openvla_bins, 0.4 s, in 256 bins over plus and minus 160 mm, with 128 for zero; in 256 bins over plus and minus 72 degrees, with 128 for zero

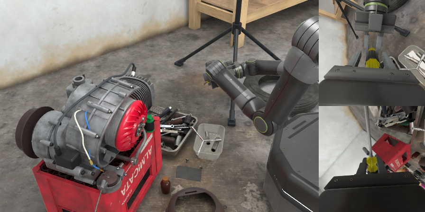R 232 -122 1578, -96 28 3, 28 96 -7, 28. L 240 -129 1527, 9 4 100, 28 96 -7, 62. Camera 1117, -4 -82 -58

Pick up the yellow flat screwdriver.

124 123 133 130 132 129 0 122 125 144 127 123 131 117
